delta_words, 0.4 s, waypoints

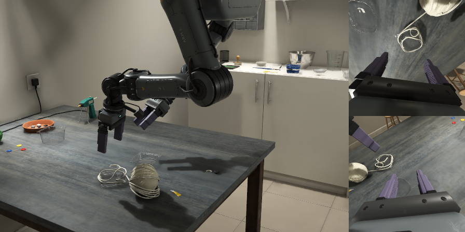R -140 447 1395, -68 62 -39, -50 0 87, 50. L -225 450 1198, -17 97 15, -37 7 -92, 94. Base. Camera 592, 0 29 96, 100 2 0

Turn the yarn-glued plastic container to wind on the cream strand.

R right 1 tipaway 0 open 9 L right 3 up 51 near 5 tipaway 11 tipleft 12
